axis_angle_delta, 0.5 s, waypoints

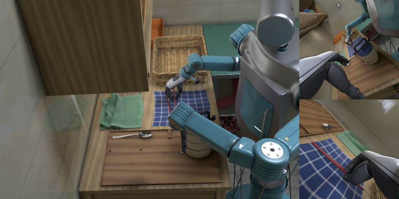R 296 -451 41, 1 0 -100, 96 -27 1, 3, tips 15 37 124, 21 55 125, 4 55 125. L 460 37 273, 0 0 -100, 17 98 0, 96, tips 15 12 123, 21 -104 125, 4 -106 125. Base. Camera 805 916 1221, -21 -75 -63, -94 32 -7

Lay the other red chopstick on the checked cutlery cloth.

right position: -0.1 -0.4 -2.1; rotation: 0.02 0.24 -0.97 3.5; gripper: 0.0; thumb: 0.1 0.7 -0.2; index: 0.0 -0.3 -0.1; middle: 0.0 -0.2 -0.1
left position: 0.0 0.0 0.0; thumb: 0.0 0.0 0.0; index: 0.0 -0.1 0.0; middle: 0.0 0.1 0.0
base: 0.0 0.0 0.0
